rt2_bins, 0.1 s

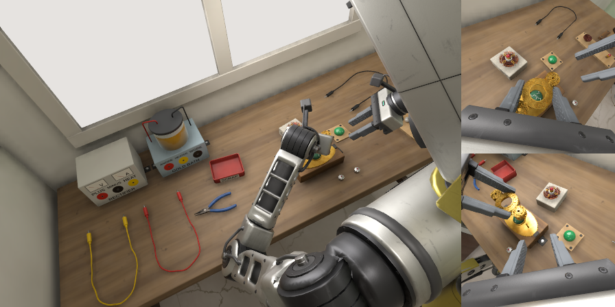R 369 -185 110, 45 49 -75, 74 -67 0, 44. L 402 -74 112, 39 -58 -72, -83 -55 0, 51. Base. Camera 4 308 737, 61 -20 -77, -49 -86 -16

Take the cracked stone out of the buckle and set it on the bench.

0 130 138 129 128 128 128 153 132 140 134 128 128 130 160 128 128 128
